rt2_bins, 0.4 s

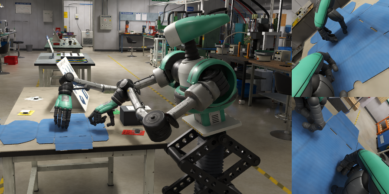R 655 -118 20, 13 -1 -99, 2 100 0, 31, tips 15 24 124, 21 70 125, 4 70 125, -12 71 122, -28 73 109. L 494 -66 14, 8 0 -100, -100 2 -8, 29, tips 16 -16 107, 16 -77 107, 6 -44 74, -10 -40 66, -22 -39 60. Base. Camera 705 1524 494, -25 -95 -20, -97 25 3

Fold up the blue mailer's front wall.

0 128 128 119 128 128 128 172 128 128 128 128 128 128 128 128 128 128 128 128 128 128 128 128 128 127 128 128 128 179 128 128 128 128 128 128 128 128 128 128 128 128 128 128 128 128 128 128
